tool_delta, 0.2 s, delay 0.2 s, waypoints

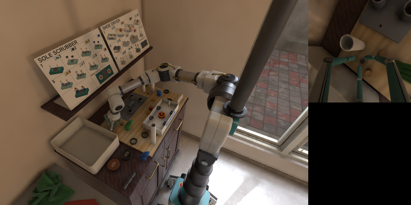R -310 980 771, -30 94 16, 84 34 -43, 33, tips 0 -23 199, 20 12 199, -20 12 199. Base. Camera 1019, 0 69 72, 100 0 0

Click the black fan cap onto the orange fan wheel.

R501504511500501500486t500507500i496497500m504497500 B500500500
